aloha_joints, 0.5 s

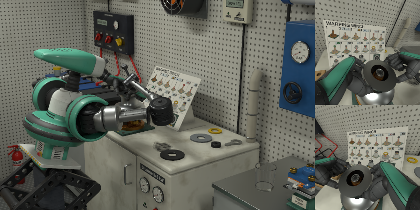R joints 116 43 -80 128 66 -61 110, 479 65 986, -1 69 -72, 100 -1 -2, 30, tips 11 16 124, 13 79 125, 6 44 67, -10 42 60, -21 41 54. L joints 62 80 -24 133 94 -56 67, 479 142 984, -2 -71 -70, -100 1 2, 30, tips 12 -17 124, 13 -78 125, 7 -45 63, -10 -43 56, -22 -41 51. Torso joints 120. Base. Camera -661 -1765 1595, 55 78 -29, 82 -58 0
[1.090, 1.395, -0.420, 2.313, 1.639, -0.975, 1.162, 0.31, 0.012, -0.017, 0.124, 0.013, -0.078, 0.125, 0.007, -0.045, 0.063, -0.010, -0.043, 0.056, -0.022, -0.041, 0.051, 2.033, 0.756, -1.394, 2.228, 1.145, -1.056, 1.925, 0.31, 0.011, 0.016, 0.124, 0.013, 0.079, 0.125, 0.006, 0.044, 0.067, -0.010, 0.042, 0.060, -0.021, 0.041, 0.054, 0.120, 0.000, 0.000, 0.000]

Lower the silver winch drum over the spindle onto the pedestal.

[1.026, 1.440, -0.436, 2.344, 1.612, -0.884, 1.160, 0.16, 0.020, -0.026, 0.123, 0.015, -0.069, 0.124, 0.007, -0.045, 0.063, -0.010, -0.043, 0.056, -0.021, -0.041, 0.051, 2.008, 0.759, -1.441, 2.253, 1.067, -1.026, 1.965, 0.16, 0.018, 0.021, 0.124, 0.015, 0.073, 0.125, 0.006, 0.044, 0.067, -0.010, 0.042, 0.060, -0.021, 0.041, 0.054, 0.120, 0.000, 0.000, 0.000]
